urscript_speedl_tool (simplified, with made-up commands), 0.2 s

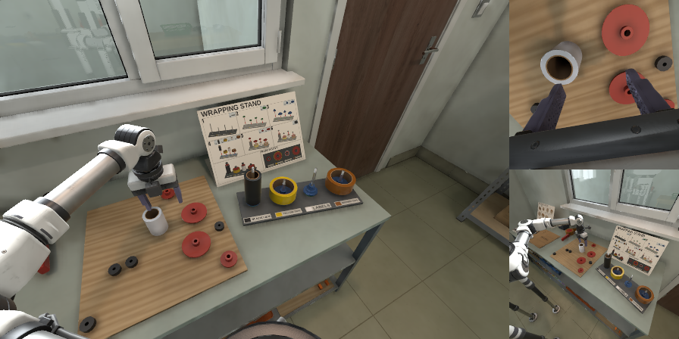R -265 514 423, 1 100 3, 95 -2 31, 78. Base. Camera 659, 0 67 74, 100 0 0

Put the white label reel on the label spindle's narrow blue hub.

speedl(in_tool([0.049, -0.161, 0.050, -0.01, -0.06, -0.02]), a=5)
rq_move(75)
set_base([0.000, 0.000, 0.00])
